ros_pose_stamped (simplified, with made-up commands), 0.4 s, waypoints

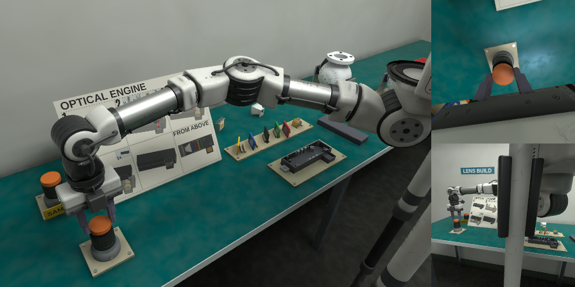R 692 492 108, 0 0 -100, -31 -95 0, 45. Base. Camera 259 722 657, 43 -67 -60, -82 -57 5
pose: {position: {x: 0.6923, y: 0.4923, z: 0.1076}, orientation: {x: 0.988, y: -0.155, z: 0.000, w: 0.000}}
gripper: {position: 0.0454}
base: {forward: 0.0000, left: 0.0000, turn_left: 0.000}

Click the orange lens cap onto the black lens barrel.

pose: {position: {x: 0.6924, y: 0.4927, z: 0.0953}, orientation: {x: 0.988, y: -0.155, z: 0.001, w: 0.000}}
gripper: {position: 0.0364}
base: {forward: -0.0001, left: -0.0004, turn_left: 0.000}
